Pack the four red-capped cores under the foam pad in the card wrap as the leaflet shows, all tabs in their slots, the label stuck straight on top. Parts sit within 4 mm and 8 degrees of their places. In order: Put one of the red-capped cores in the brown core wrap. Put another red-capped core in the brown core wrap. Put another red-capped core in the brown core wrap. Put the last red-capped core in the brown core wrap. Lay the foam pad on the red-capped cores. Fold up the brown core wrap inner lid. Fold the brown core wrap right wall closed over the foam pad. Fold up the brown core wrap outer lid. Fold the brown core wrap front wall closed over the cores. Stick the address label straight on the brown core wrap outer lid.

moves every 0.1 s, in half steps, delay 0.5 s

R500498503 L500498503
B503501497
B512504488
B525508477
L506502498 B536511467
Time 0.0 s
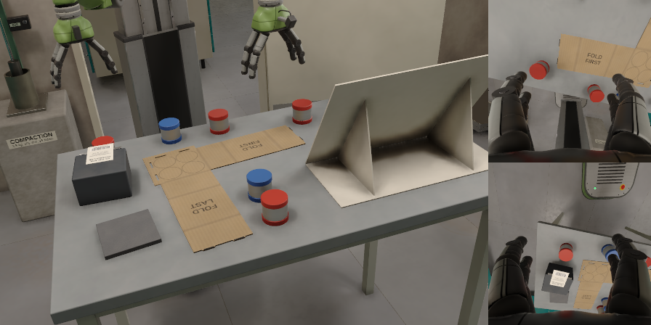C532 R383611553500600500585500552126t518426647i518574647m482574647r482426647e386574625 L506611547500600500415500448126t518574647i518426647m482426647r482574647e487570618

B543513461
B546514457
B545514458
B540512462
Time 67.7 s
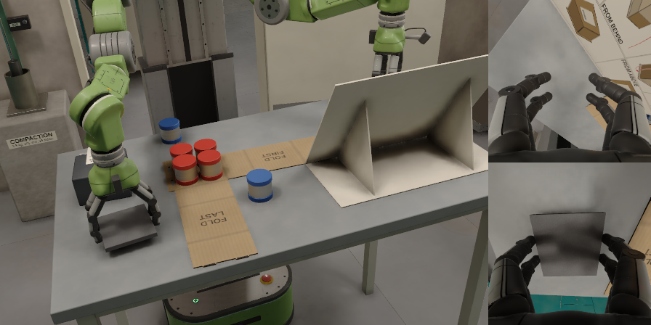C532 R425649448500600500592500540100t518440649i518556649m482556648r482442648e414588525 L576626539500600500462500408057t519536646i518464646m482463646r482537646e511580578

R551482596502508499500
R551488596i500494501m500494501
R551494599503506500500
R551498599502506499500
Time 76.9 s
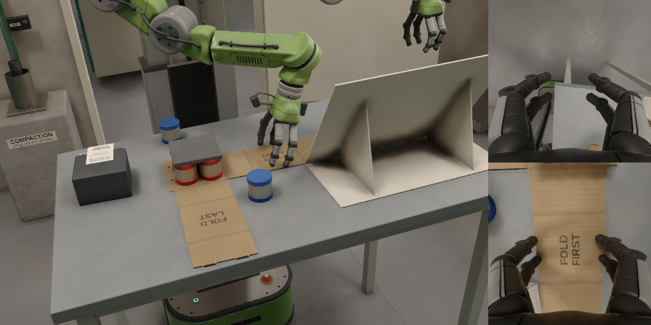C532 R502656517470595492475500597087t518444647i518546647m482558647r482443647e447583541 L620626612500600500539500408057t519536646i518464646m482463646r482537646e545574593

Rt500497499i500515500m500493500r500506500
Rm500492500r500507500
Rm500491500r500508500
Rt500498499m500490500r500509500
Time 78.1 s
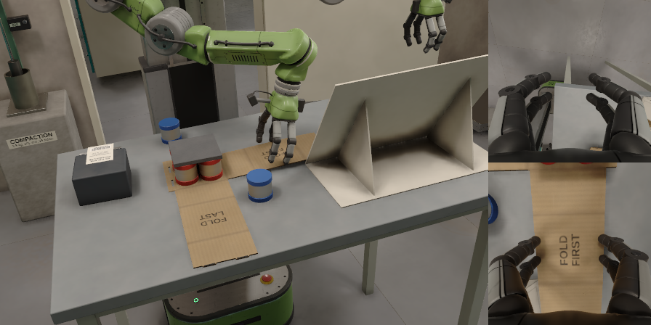C532 R501651517479598494474500597088t518448646i518552647m482558645r482442646e440584542 L620627612500600500539500408057t519536646i518464646m482463646r482537646e545574593

R444454486509500471500m500480501r500520501
R437462484509500471500m500479501r500521501
R431468483509500471500m500478501r500522501
R430476481509500471500m500477500r500523500
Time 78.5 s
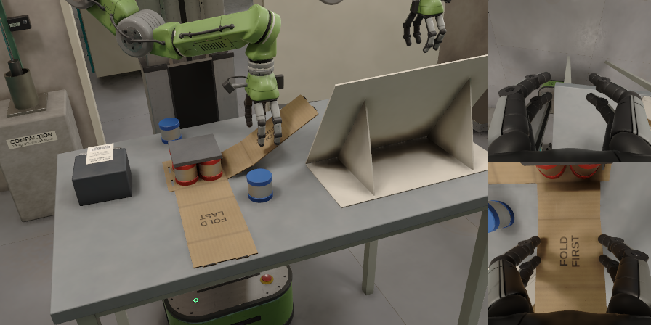C532 R496639516499600499473500596088t518448646i518552647m482557646r482442646e427585544 L620626612500600500539500408057t519536646i518464646m482463646r482537646e545574593

R434484483507500473500m500476500r500524500
R456494490504500485500m500475500r500525500
Rm500474500r500527500
Rm500473500r500528500
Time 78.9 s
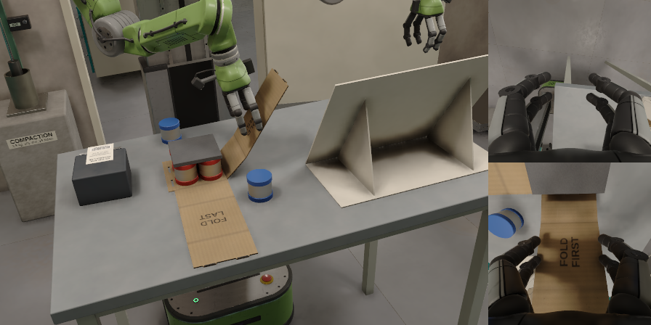C532 R485630513521598506473500596088t518448646i518552647m482557646r482442646e411585550 L620626612500600500539500408057t519536646i518464646m482463646r482537646e545574593

Rm500472500r500529500
Rm500471500r500530500
Rm500495501r500505501
Rt500492500i500508499m500503500r500498500
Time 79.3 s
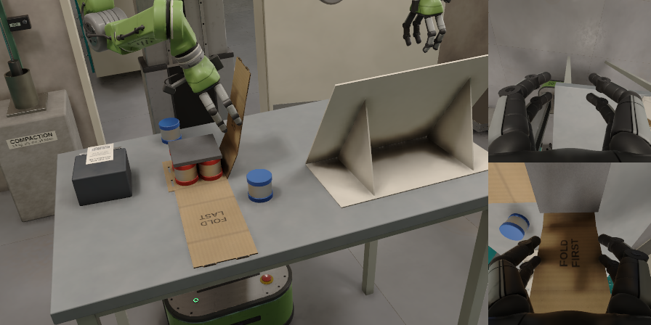C532 R475626510537592510473500596088t518448646i518552647m482557646r482442646e402585559 L619626612500600500539500408057t519536646i518464646m482463646r482537646e545574593

Rt500477497i500525496m500516497r500484497
R497502500500500500500t500462488i500539489m500535489r500466490
Rt500462483i500539485m500538485r500462485
Rt500473485i500526487m500528487r500473487
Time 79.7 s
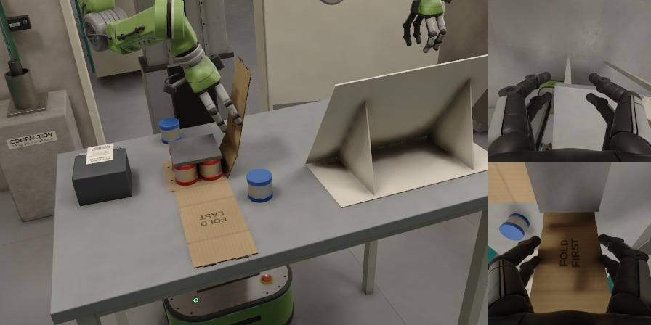C532 R475626510536593510473500596088t518448646i518552647m482557646r482442646e401585559 L620626612500600500539500408057t519536646i518464646m482463646r482537646e545574593

Rt500487491i500516490m500517490r500484490
Ri500508494r500492494
Rt500494494m500504497
hold
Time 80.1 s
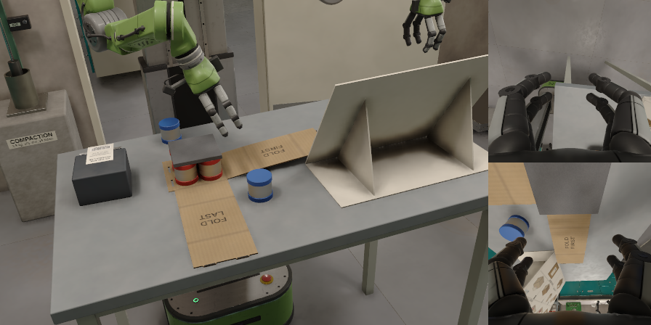C532 R475626510536593510474500596126t518419641i518580642m482579642r482421642e401585559 L619626612500600500539500408057t519536646i518464646m482463646r482537646e545574593

R501498502499498498500t500502501i500497502m500497502r500503502
R526486509493488497500t500505503i500494503m500494503r500506503
R550476516486476498500i500494503r500506503
R567472518482468496500t500505504i500494503m500495503r500505503
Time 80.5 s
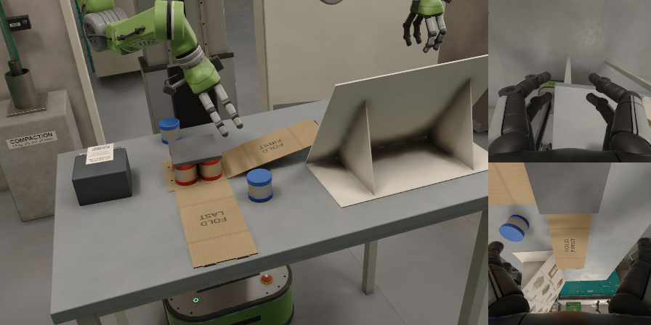C532 R475626510536593510474500596126t518400629i518602629m482602629r482399629e401585559 L620626612500600500539500408057t519536646i518464646m482463646r482537646e545574593

R571474521482466496500t500501501i500499501m500499501
R572478522480466497500t500504503i500494504m500494504r500507504
R572482522480466497500t500502502i500499500m500498501r500501500
R572486522482466496500i500494504m500495503r500505503
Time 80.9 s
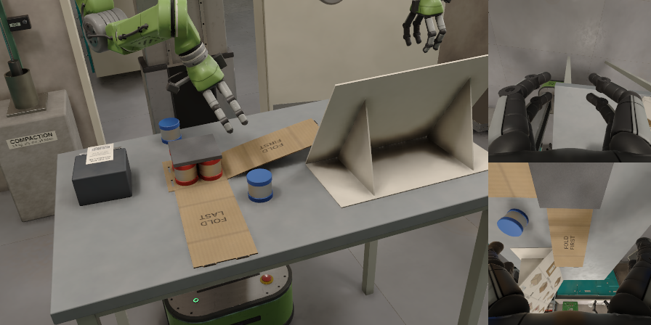C532 R480624512536593508465505594126t518403630i518596633m482597632r482405633e403585557 L619626612500600500539500408057t519536646i518464646m482463646r482537646e545574593

R572488522482468496500i500502499m500501499r500497498
R573490524480468497500i500502499
R575492523480466497500
R575496523482466498500r500498499
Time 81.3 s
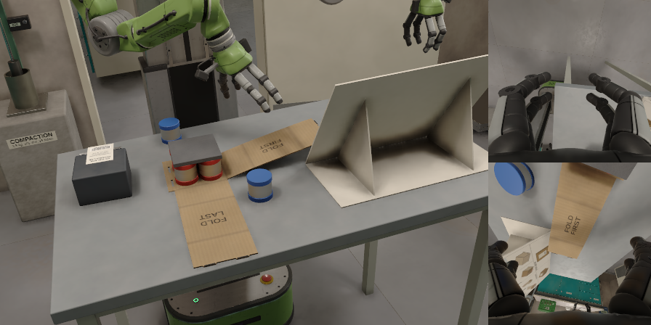C532 R496620516536593504444518581126t518407633i518591636m482592635r482410636e410585550 L620626612500600500539500408057t519536646i518464646m482463646r482537646e545574593

R574498521482466498500
R572500522482468498500
R572502522482468498500
R572504522482466498500
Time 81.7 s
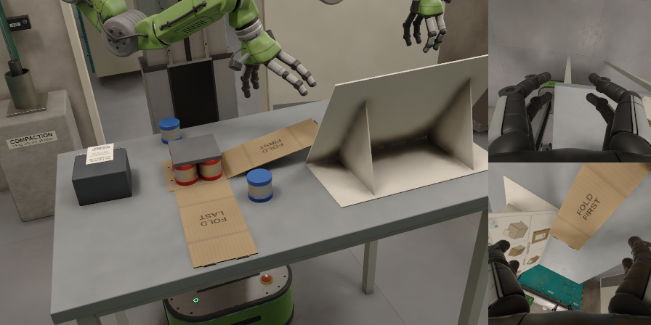C532 R510618520537593501429528564126t518407634i518592635m482592635r482408635e417585547 L620626612500600500539500408057t519536646i518464646m482463646r482537646e545574593

R572506522480466500500
R574510521480468500500
R572514522480468500500
R569520522480466500500
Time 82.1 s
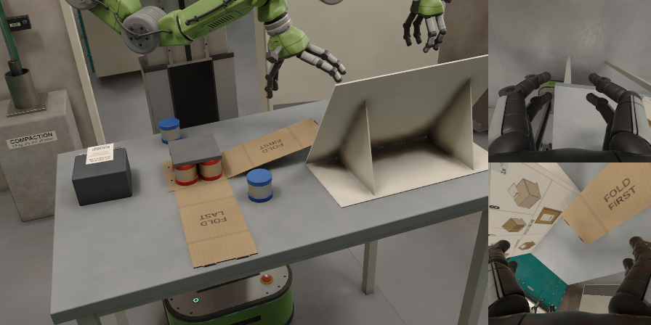C532 R526618525537593497416535541126t518407634i518593634m482593634r482407634e430583545 L620626612500600500539500408057t519536646i518464646m482463646r482537646e545574593

R568524520480466500500
R564534518481468501500
R556546517481468501500
R540558511481468501500
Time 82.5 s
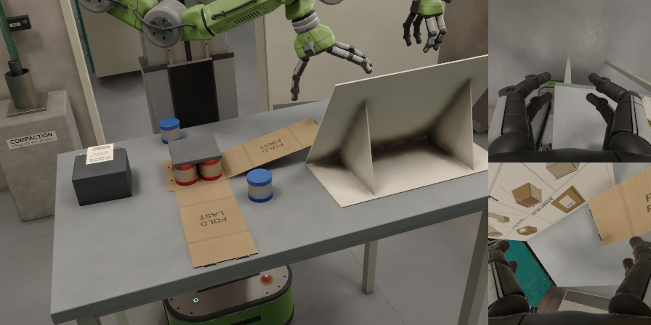C532 R544620530537592493408538511126t518407634i518593634m482593634r482407634e446579545 L620626612500600500539500408057t519536646i518464646m482463646r482537646e545574593

R523560508483470500500
R508542504490482500500
hold
hold
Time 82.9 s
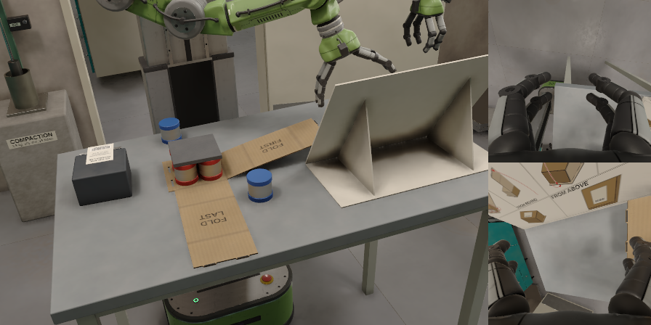C532 R558627534538592489408536483126t518407634i518593634m482593634r482407634e458575547 L620626612500600500539500408057t519536646i518464646m482463646r482537646e545574593

hold
hold
hold
hold
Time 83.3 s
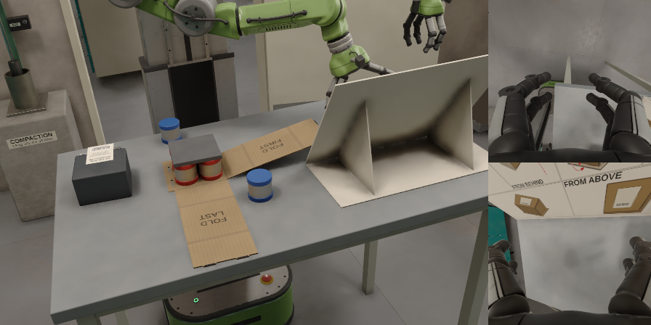C532 R562636535538591487411533468126t518407634i518593634m482593634r482407634e460575547 L620626612500600500539500408057t519536646i518464646m482463646r482537646e545574593

R497498500
R496498498
hold
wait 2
R494532502
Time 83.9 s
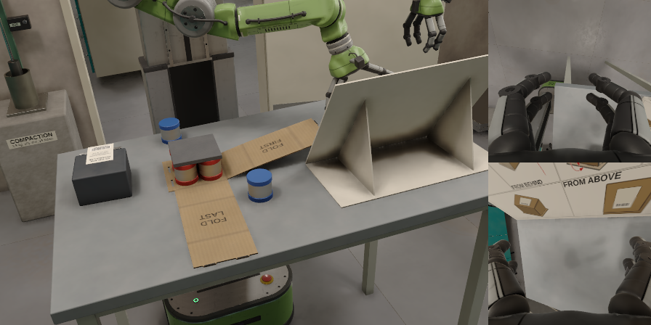C532 R562636535539591487411533468126t518407634i518593634m482593634r482407634e460576547 L620626612500600500539500408057t519536646i518464646m482463646r482537646e545574593

R490562500
R480572497
R475554496
R468506496
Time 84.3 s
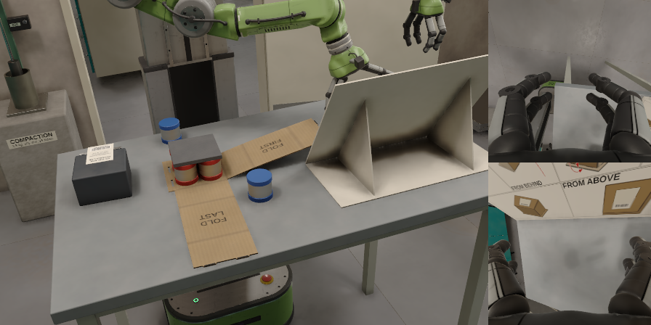C532 R562636534539591487411533468126t518407634i518593634m482593634r482407634e460576547 L620626612500600500539500408057t519536646i518464646m482463646r482537646e545574593

R465450493
R460416489500500503500
R454408486499500508500e474484499
R448406486498502511500e480476497
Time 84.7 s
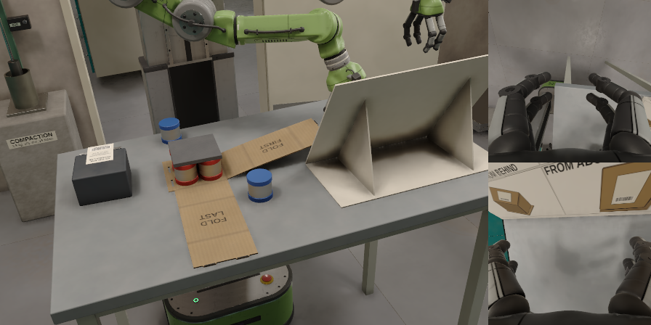C532 R560647534538591487411533468126t518407634i518593634m482593634r482407634e459578547 L620626612500600500539500408057t519536646i518464646m482463646r482537646e545574593

R441410483499504513500
R434416480500504517500
R431420478498504518500
R425428477498504518500
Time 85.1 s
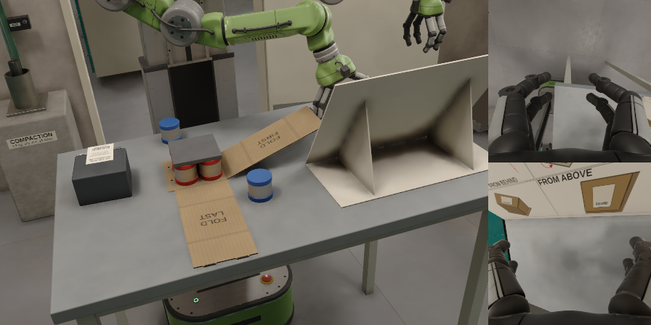C532 R552637532538592487411532468126t518407634i518593634m482593634r482407634e452581547 L620626612500600500539500408057t519536646i518464646m482463646r482537646e545574593

R419436476498504518500
R411444475498504518500
R407450476498504518500
R403460474498504518500
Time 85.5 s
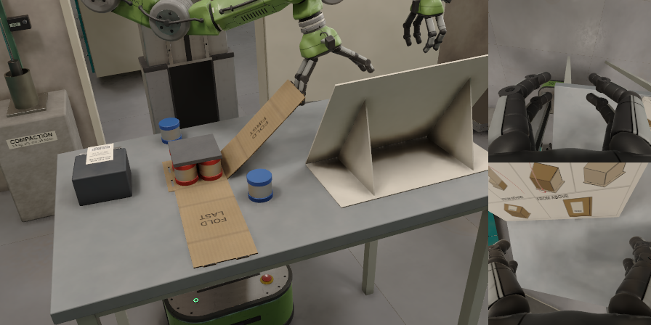C532 R540620528529594486408524470126t518407634i518593634m482593634r482407634e446577546 L620626612500600500539500408057t519536646i518464646m482463646r482537646e545574593

R401468472498504518500
R399478472499502516500
R397486473499502513500i500501499e443494506
R397494473500502510500e438506510
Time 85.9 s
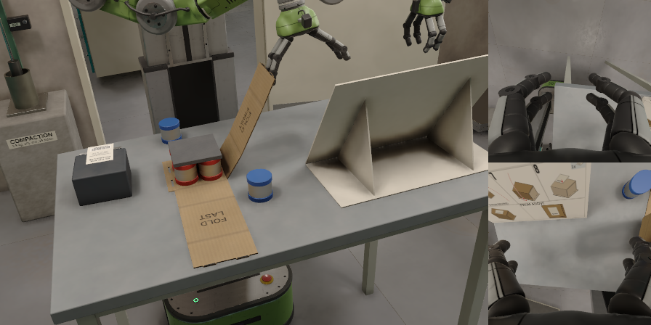C532 R523607523519597484405514472126t518407634i518593635m482593634r482407634e440572545 L620626612500600500539500408057t519536646i518464646m482463646r482537646e545574593

R397502473501502509500
R397512473
R395524474503502505500
R399536476505500504500
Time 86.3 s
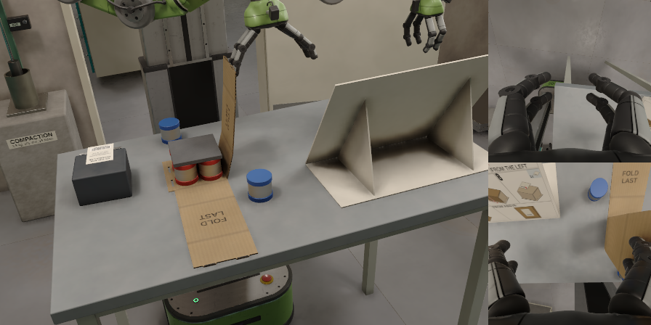C532 R500601516508598483404503473126t518407634i518593635m482593634r482407634e425568546 L620626612500600500539500408057t519536646i518464646m482463646r482537646e545574593

R405548477508500504500m500501499
R412560477508500504500
R421568478509500506500m500502499
R431578483511500505500m500502499
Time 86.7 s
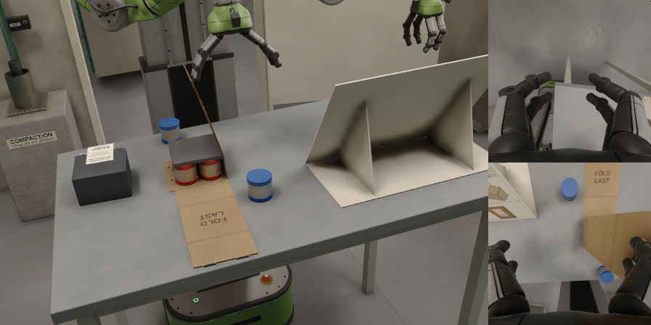C532 R479603511505599484403501474126t518407634i518593634m482592635r482407634e410570550 L620626612500600500539500408057t519536646i518464646m482463646r482537646e545574593

R442586485512502504500
R452592488513500501500
R461592491510500497500
R473582493507500490500
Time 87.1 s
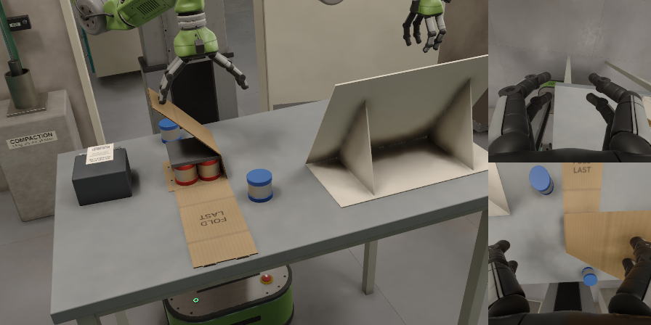C532 R463613506504599489404501474126t518407634i518593634m482592634r482407634e402573556 L619626612500600500539500408057t519536646i518464646m482463646r482537646e545574593

R485570496506500484500
R497556500507500478500m500499500
R507544503507500475500
R508530504502500486500
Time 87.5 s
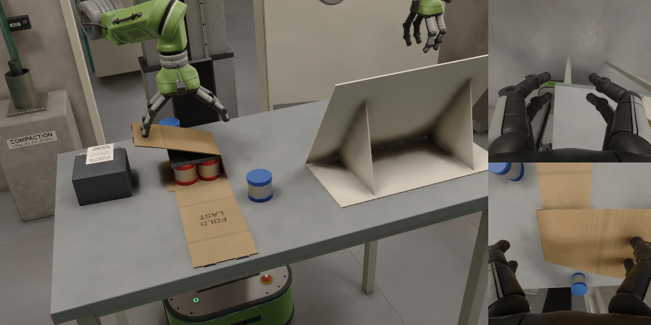C532 R451634503503600500404503474126t518407634i518593634m482594634r482407634e400579562 L620626612500600500539500408057t519536646i518464646m482463646r482537646e545574593

R505520504497500500500
R504516502497500510500
R503516500496500512500
hold
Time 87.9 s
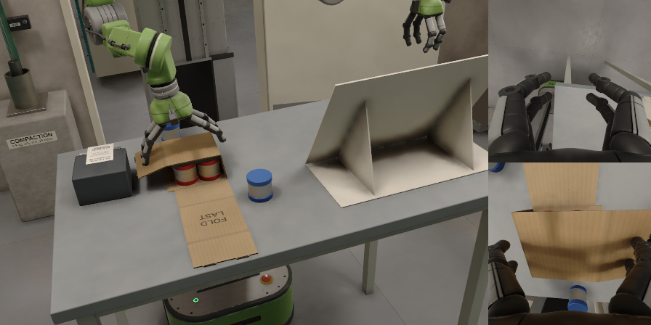C532 R450646503516599505405517474126t518407634i518593634m482593634r482407634e400583566 L619626612500600500539500408057t519536646i518464646m482463646r482537646e545574593

R500504500i500499501
R500502500500500500500
hold
R497500500m500501500
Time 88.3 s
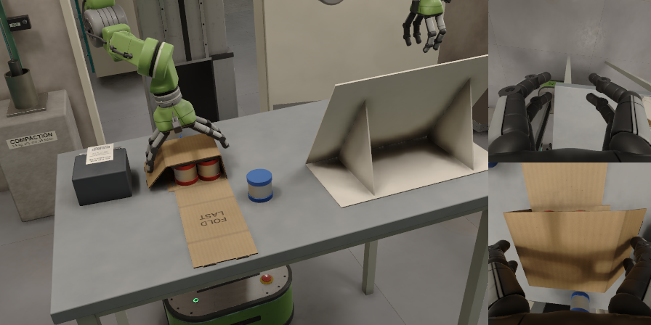C532 R451650504512599504404513474126t518407634i518593634m482593634r482407634e400584565 L620626612500600500539500408057t519536646i518464646m482463646r482537646e545574593

R497500500500500497500t500502502i500501500m500500501r500503502
R503498500501500494500t500505504i500501500r500505504
R506498501501500492500m500499500
R507498503503500490500t500505504i500501499m500501499r500506504
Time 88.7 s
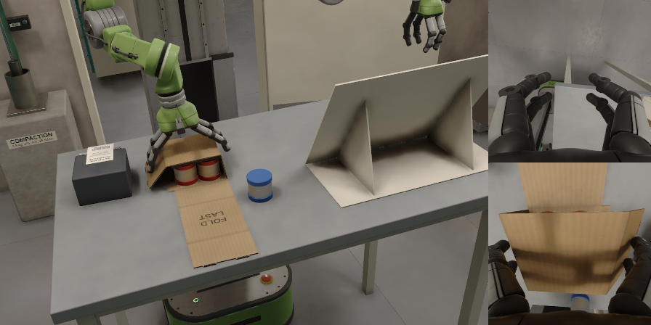C532 R451651504509600503404510474126t518407634i518594634m482593634r482407634e400585564 L620626612500600500539500408057t519536646i518464646m482463646r482537646e545574593

R507498503503500490500t500502501i500497502m500497502r500505503
R507498503503500490500t500504502i500493505m500493505r500508504
R507498503503500490500t500505502i500490506m500490506r500509504
Rm500491505
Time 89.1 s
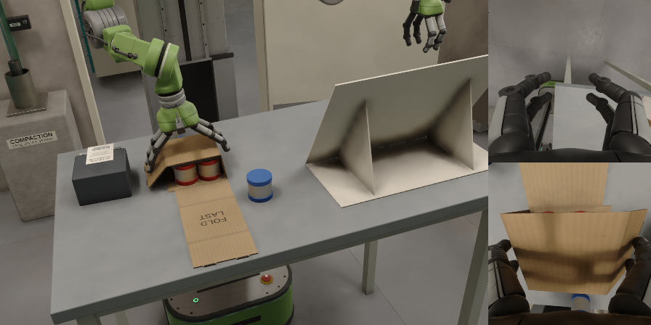C532 R452650504512599503404512474126t518411637i518596633m482595633r482411637e400585564 L620626612500600500539500408057t519536646i518464646m482463646r482537646e545574593

hold
hold
hold
hold
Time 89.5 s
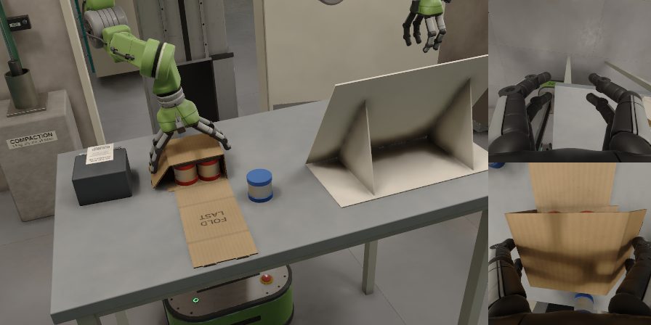C532 R454649504517598505405517474126t518415639i518594634m482593634r482417640e400585565 L619626612500600500539500408057t519536646i518464646m482463646r482537646e545574593

Ri500496502m500496502
Rt500502502i500493504m500493505r500505503
Rt500505504i500489507m500489507r500506504
Rt500507505i500487509m500487509r500507505
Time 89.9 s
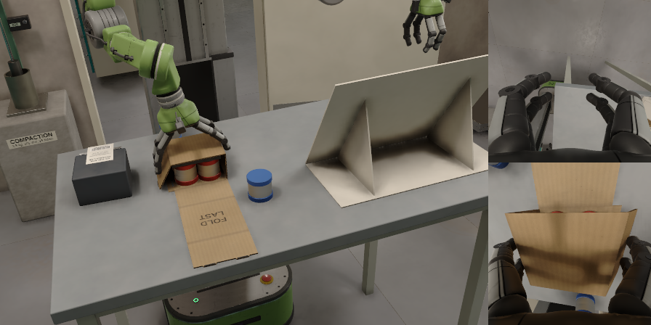C532 R454649504518598505405519474126t518418641i518589637m482589637r482419641e400585565 L620626612500600500539500408057t519536646i518464646m482463646r482537646e545574593

Rt500507504
Rt500505503i500491505m500491505
Ri500492504m500492504r500506503
Rt500504502i500491504m500491504r500507503
Ri500490504m500490504r500508503
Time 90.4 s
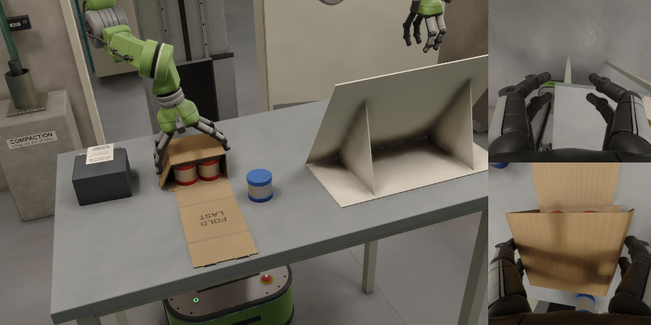C532 R454649504519598505405519474126t518420643i518585640m482584640r482419642e400585565 L620626612500600500539500408057t519536646i518464646m482463646r482537646e545574593

Rt501507503i500489505m500489505r500508504
Ri500488505m500488505r500509504
Rt501507503i500487505m500487505
R500504500498500501500t500508503i500486505m500486505r500510504
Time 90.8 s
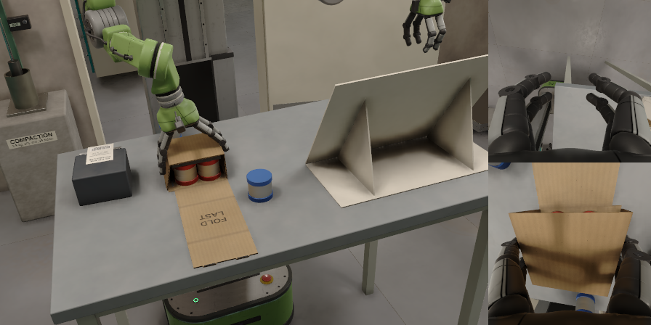C532 R454649504519598505405520474126t518422645i518580644m482580644r482421644e400585565 L619626612500600500539500408057t519536646i518464646m482463646r482537646e545574593

R500500500499500506500i500485506m500485506r500511505
R500498500497500510500t500509503i500484506m500484506
R501496502496502512500i500483506m500483506r500512505
R501498502498500511500t500509503i500485505m500485505
R504500502t500511504i500487504r500514505
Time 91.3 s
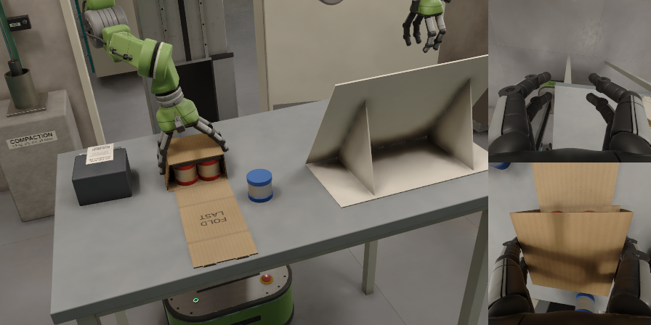C532 R454649504519598505405520474126t519423645i518580644m482580644r482422645e400585565 L619626612500600500539500408057t519536646i518464646m482463646r482537646e546574593

R504502502r500515506
Rt500512504r500516506
Ri500489504m500489504r500517506
Rt500513505i500490504r500518506
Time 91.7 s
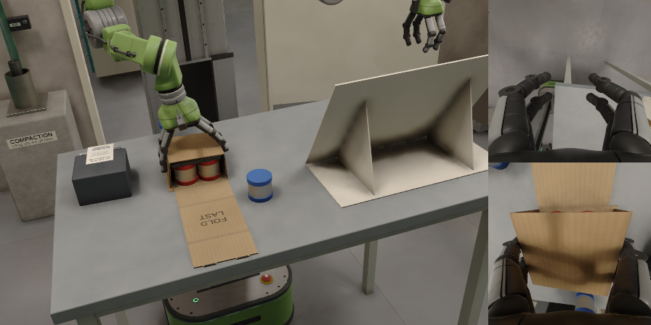C532 R454648504514599503404515474126t519423645i518574647m482574646r482422645e400584564 L619626612500600500539500408057t519536646i518464646m482463646r482537646e546574593

Rt500513505m500490504
Rt500514505r500519506
Ri500489504r500519506
Rt500515504
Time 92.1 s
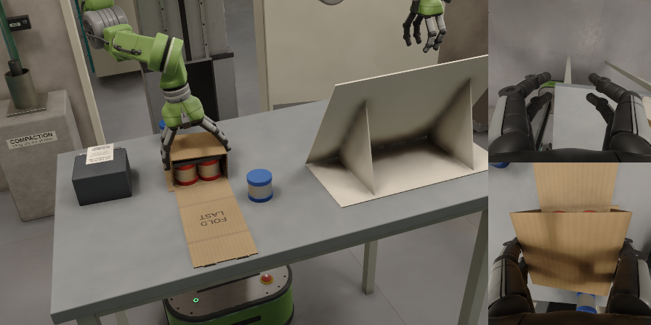C532 R455648505512599503404512474126t519423645i518572647m482573647r482422645e400584563 L620626612500600500539500408057t519536646i518464646m482463646r482537646e545574593

R494506499499500498500r500520505
R494508499501500494500t500515505r500520506
R494510499503500493500r500520506
R494510499501500494500t500515505i500487505r500520506
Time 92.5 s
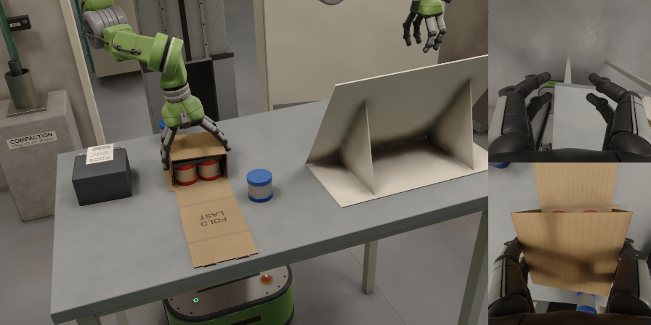C532 R455647505512599503404513474126t519424646i518574646m482575646r482423646e400584563 L620626612500600500539500408057t519536646i518464646m482463646r482537646e545574593

R494510499501500494500m500487505
R497510500501500494500t500516505r500521506
Rm500486505
Rt500516505i500486505r500521506
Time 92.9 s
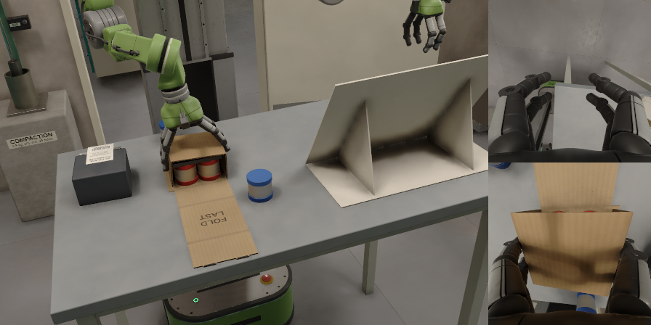C532 R455648505514599504405515474126t519425646i518575646m482575646r482424645e400584564 L620626612500600500539500408057t519536646i518464646m482463646r482537646e545574593

Rm500485505
Ri500485505
R497510500503500498500t500517505m500485505r500522506
R498506501501500502500r500522507
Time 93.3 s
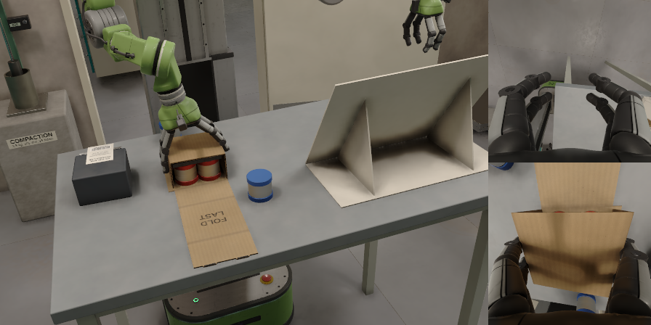C532 R455648504518598504405519474126t518425646i518575646m482576646r482425646e400585565 L620626612500600500539500408057t519536646i518464646m482463646r482537646e545574593

R498502501500500507500i500485506m500485506
R498500501498500511500
R498498501497502510500t500517506i500484506
Rt500518506m500483506r500523507e500512493
R497504500501500504500
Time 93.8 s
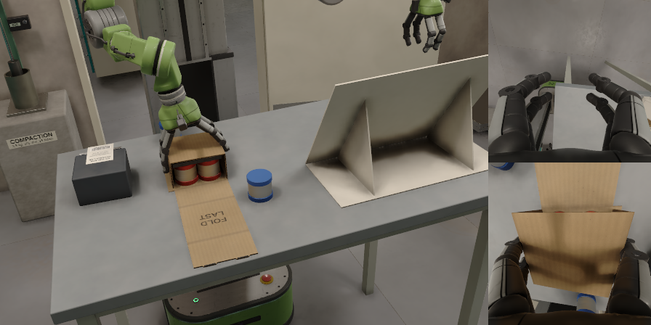C532 R455648504518598504405518474126t518425646i518575646m482575646r482425646e400585565 L619626612500600500539500408057t519536646i518464646m482463646r482537646e545574593

Ri500482506m500482506r500523507
Rr500524507
Ri500482506m500482506
R498506501i500482506
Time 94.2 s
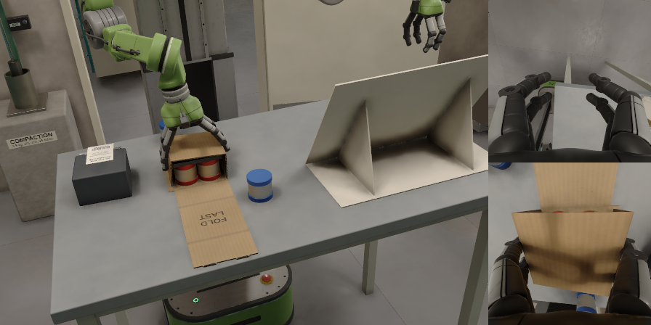C532 R455647505513599503404513474126t518425646i518576646m482576646r482425646e399585563 L620626612500600500539500408057t519536646i518464646m482463646r482537646e545574593

R501506502
R501506502m500482506r500525507
R501506502
R498508501500500497500i500482506
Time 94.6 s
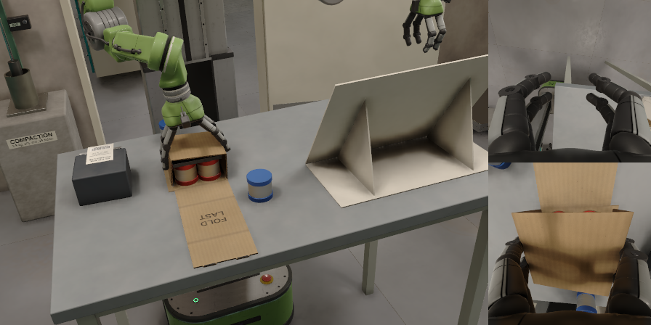C532 R455647505512599503404512474126t518425646i518575646m482575646r482425646e400585563 L620626612500600500539500408057t519536646i518464646m482463646r482537646e545574593

R496510501501500494500r500526507
R494510499503500493500
R494510499504500495500
R496510501502500496500t500518505i500481506r500527507
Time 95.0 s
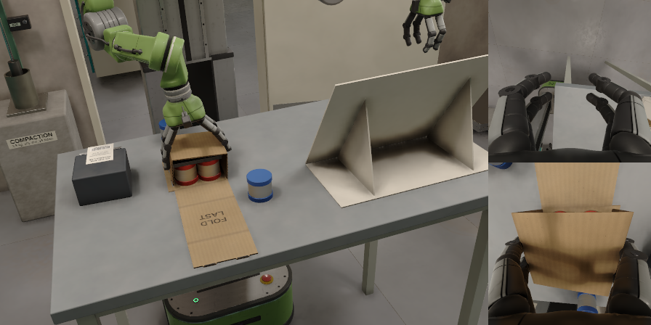C532 R456647505512599503404512474126t518425646i518575646m482575646r482425646e400585562 L620626612500600500539500408057t519536646i518464646m482463646r482537646e545574593

R497512500501500494500m500481506
hold
hold
hold
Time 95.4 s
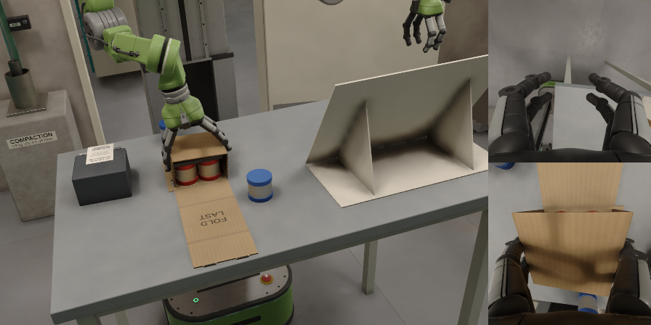C532 R456648505516599504405517474126t518425646i518575646m482575646r482425646e400586564 L619626612500600500539500408057t519536646i518464646m482463646r482537646e545574593

R498508501501500502500
R498504501500500507500r500527507
R500502500499500508500m500481507
R498500501498500511500i500481507
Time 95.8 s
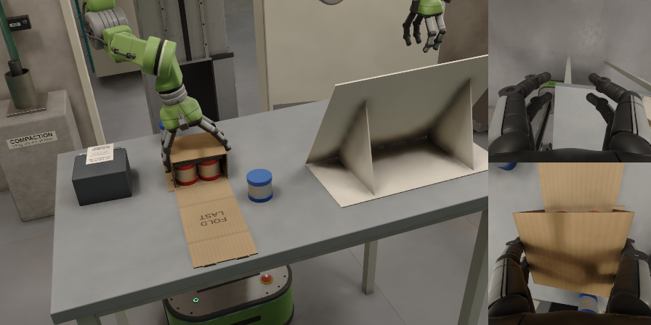C532 R456648505518598504405519474126t518425647i518575646m482575646r482425646e400586565 L620626612500600500539500408057t519536646i518464646m482463646r482537646e545574593

R498500501r500528506
Ri500480507
Rt500518505m500479507
hold
